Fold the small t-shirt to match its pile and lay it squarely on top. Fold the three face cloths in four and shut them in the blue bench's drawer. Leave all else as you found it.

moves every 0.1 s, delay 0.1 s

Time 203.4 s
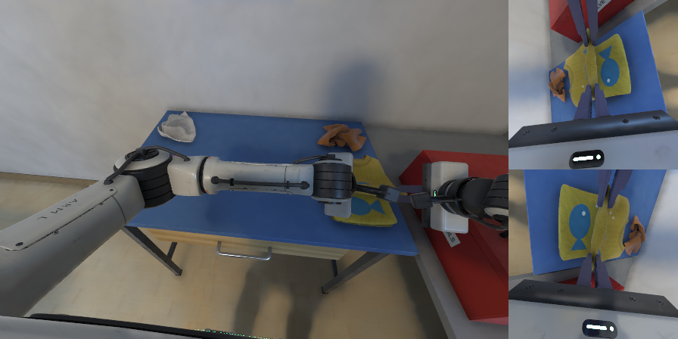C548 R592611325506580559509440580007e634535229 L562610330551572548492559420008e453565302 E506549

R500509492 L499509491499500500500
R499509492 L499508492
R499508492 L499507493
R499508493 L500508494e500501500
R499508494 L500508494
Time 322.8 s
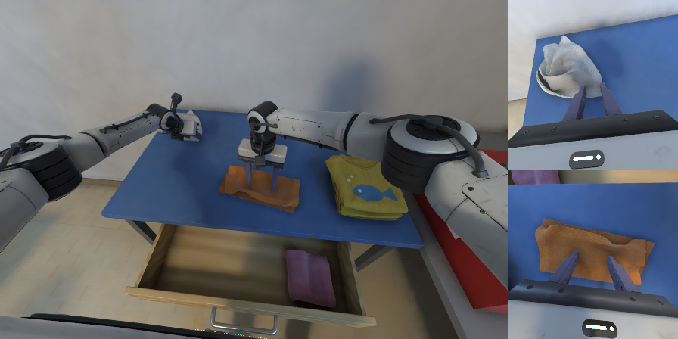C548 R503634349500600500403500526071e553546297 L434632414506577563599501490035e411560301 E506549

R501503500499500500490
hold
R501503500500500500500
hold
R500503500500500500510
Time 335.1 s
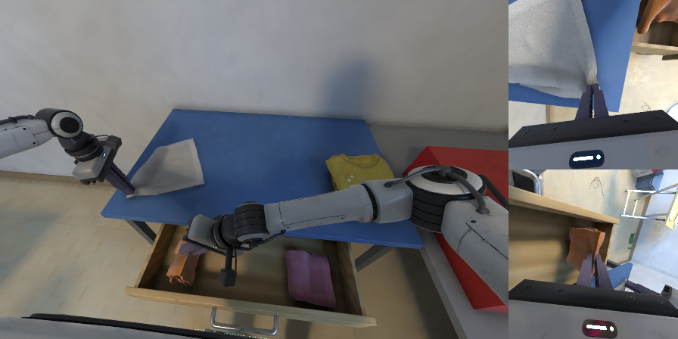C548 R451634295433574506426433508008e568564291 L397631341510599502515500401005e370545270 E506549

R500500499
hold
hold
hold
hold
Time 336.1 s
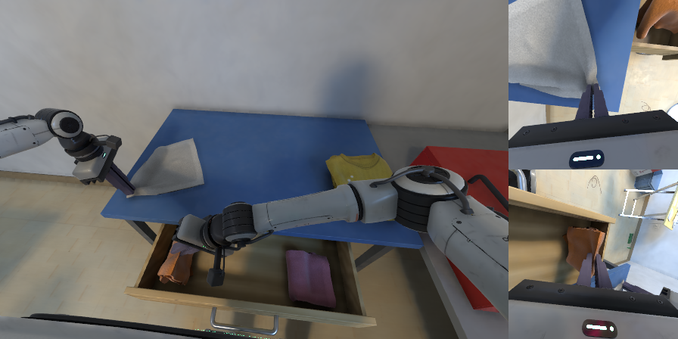C548 R444634295433574506427432507008e563564291 L397631341510599502515500401005e370545270 E506549

R486502501
R490503501500501502500
R494505501
R500507500501500502500
R505509499501500502500
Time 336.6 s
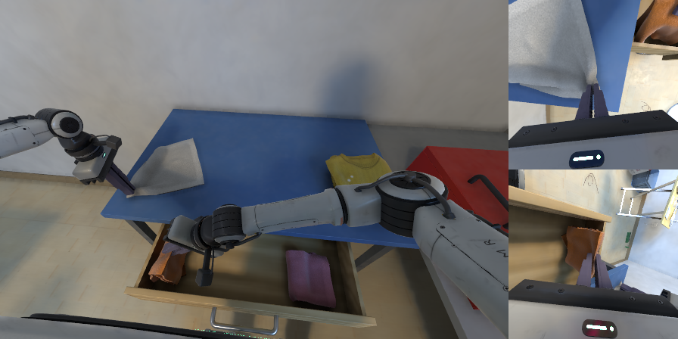C548 R439636296431572507429431508008e558567291 L397631341510599502515500401005e370545270 E506549

R510510499500500503500
R512510499500500503500
R513510499500500502500
R513510498
R515510499500500501500
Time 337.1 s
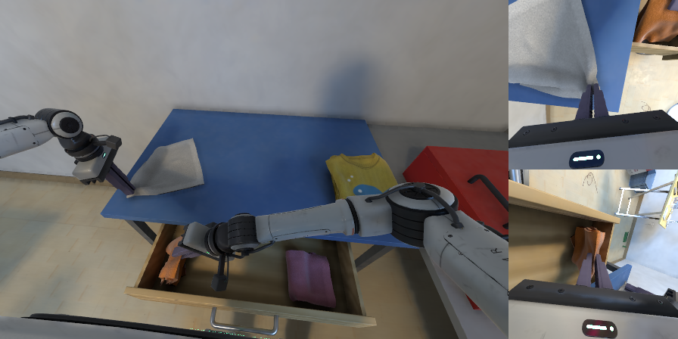C548 R445642295428569507431428507008e564571288 L397631341510599502515500401005e370545270 E506549

R515509499
R514509498
R514509498500500501500
R515509499
R515509499
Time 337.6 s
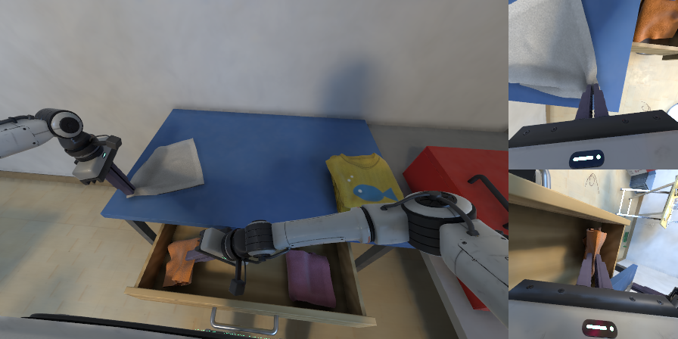C548 R453647294427568507432427508008e571574286 L397631341510599502515500401005e370545270 E506549

R515509498500500501500
R515509498
R515510498500500501500
R514509499
R515509499500500501500
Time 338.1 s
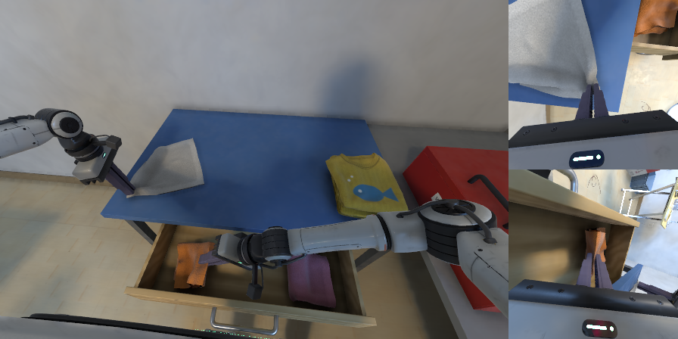C548 R461652294426567507433426507008e579575283 L397631341510599502515500401005e370545270 E506549

R515509499
R514510498
R513509499
R508506499
hold
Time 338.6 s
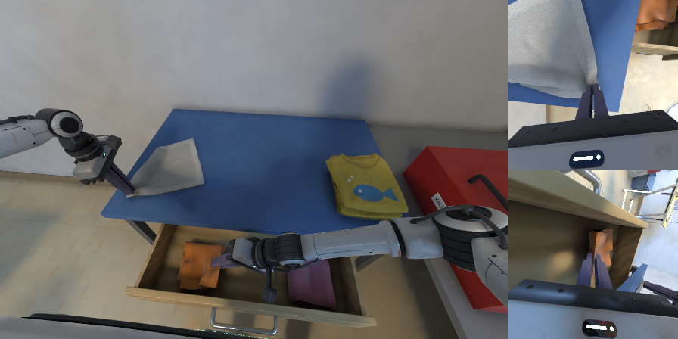C548 R468657293426567507434426507008e584576281 L397631341510599502515500401005e370545270 E506549

hold
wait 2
R502502500
R504505500
R505507500
R504506500500500500512
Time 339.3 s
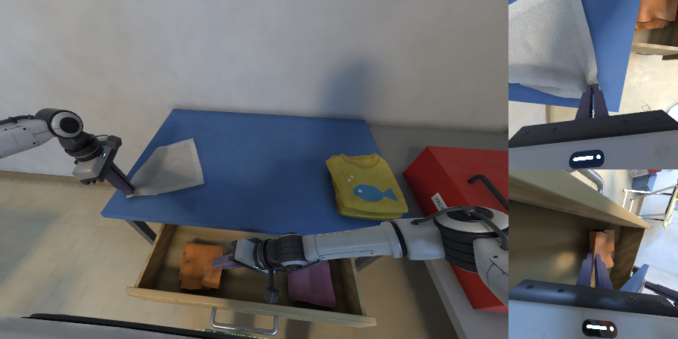C548 R469658293426567507433426507008e584576280 L397631341510599502515500401005e370545270 E506549

R501501500
R498497500500500500522
R496495500
R495495500500500500508
R496496500
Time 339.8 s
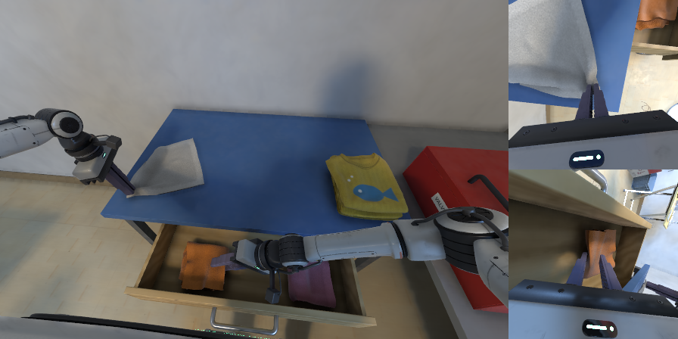C548 R469658293426567507433426507030e584576280 L397631341510599502515500401005e370545270 E506549

R498497501
R504497500
R511497499
R517496498
R519492498
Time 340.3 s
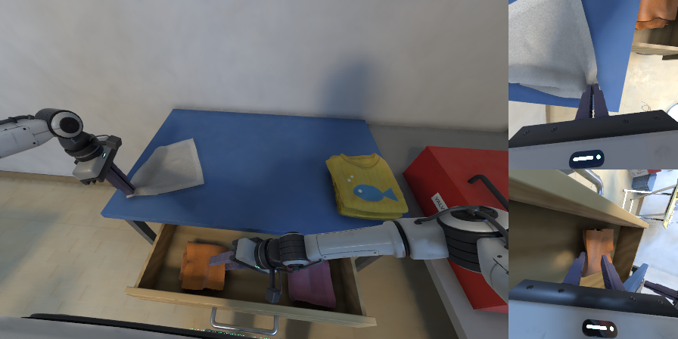C548 R471656293426567508433426507038e586575280 L397631341510599502515500401005e370545270 E506549

R521486498
R521482498e519480500
R513488498
R504496499
hold
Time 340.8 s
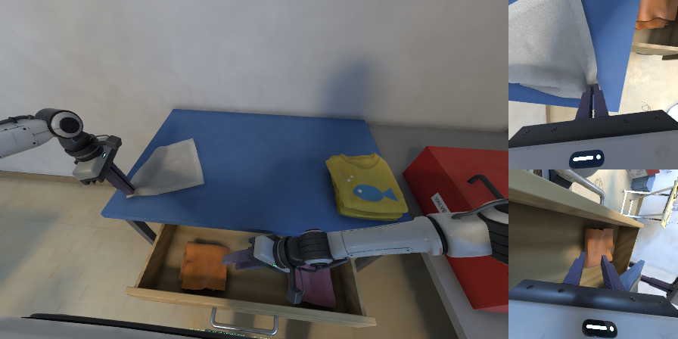C548 R480650292426567508433426507038e595568279 L397631341510599502515500401005e370545270 E506549

hold
hold
R503488500499502498500
R505476500498503496500
R506470501498504496500
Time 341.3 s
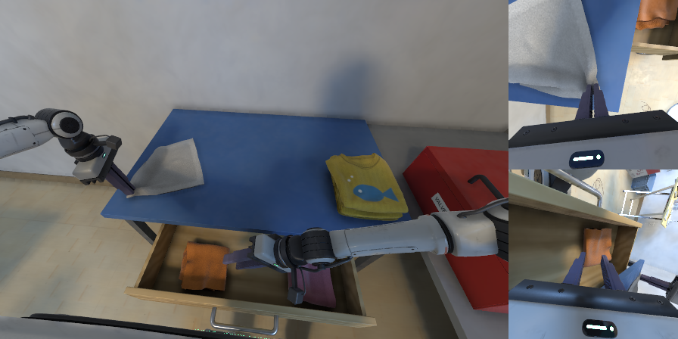C548 R481646292428569508432427509038e596567279 L397631341510599502515500401005e370545270 E506549

R506471501498505496500
R506472502498505496500
R503474505497505496497e501481507
R500476510496507497500e498483508
R497479513494510499500e497490506
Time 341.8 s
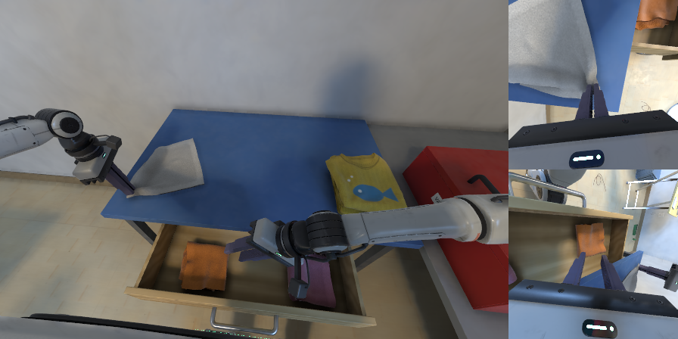C548 R484630294435575512428434521035e600557281 L397631341510599502515500401005e370545270 E506549

R496481517494512500500
R495482519494513500500
R493484521494513499500
R490487523494512499500
R487490526495512500500
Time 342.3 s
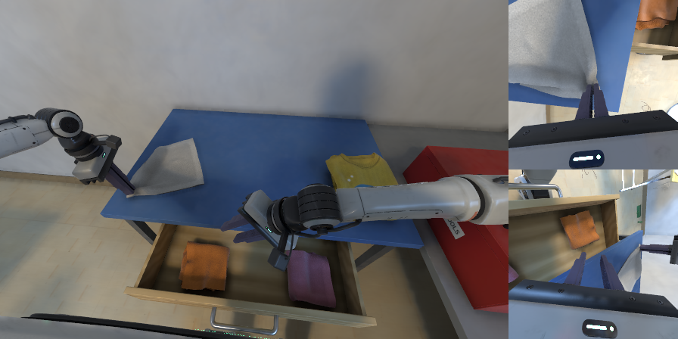C548 R481621303439577517434438543035e597555283 L397631341510599502515500401005e370545270 E506549

R485494530496512501497
R483497532496512502500
R481499533496512502500
R480500534496511501500e474501510
R480500534497511501500e472500510
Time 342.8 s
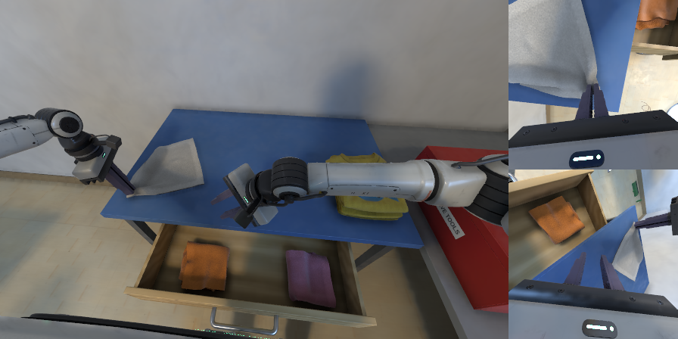C548 R472619320442578523447442562032e586556289 L397631341510599502515500401005e370545270 E506549

R480499534497512502500
R481501533497512502500
R480502532498510501500
R478502532499507501500
R478503531499506501500
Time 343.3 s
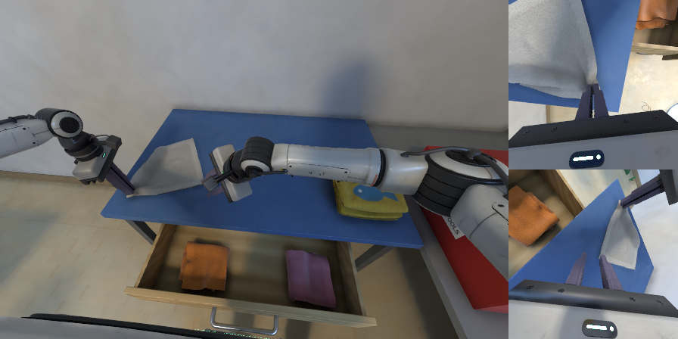C548 R461619338445578530462445574032e570557293 L397631341510599502515500401005e370545270 E506549

R478504531499506501500
R477504531500506501500
R479503529500506501500
R487502518
hold
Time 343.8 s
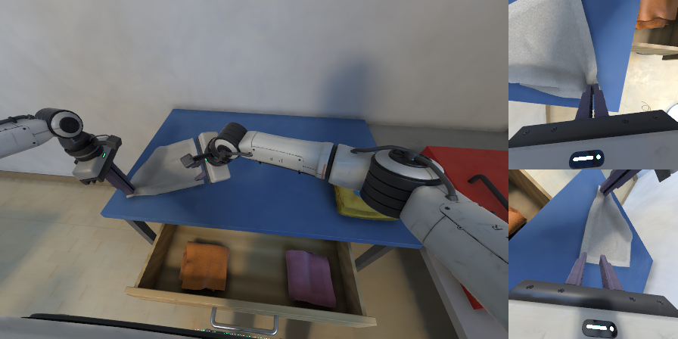C548 R449621354447578534471446579032e551558294 L397631341510599502515500401005e370545270 E506549

hold
hold
R500506501500501500500
R499512502500502500500
R498514502500503500500
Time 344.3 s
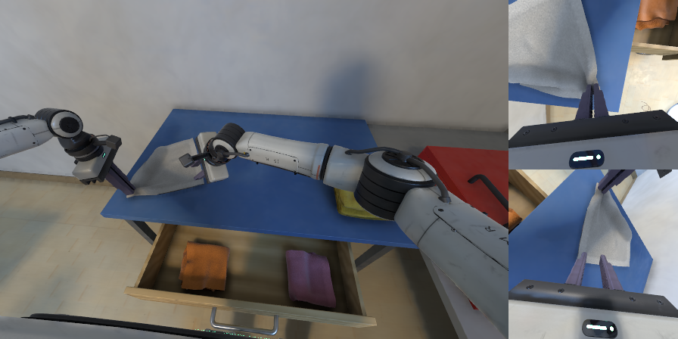C548 R449624355448578535472446579032e547559293 L397631341510599502515500401005e370545270 E506549

R499514502
R499515501500501500500
R500514501
R500509500
hold
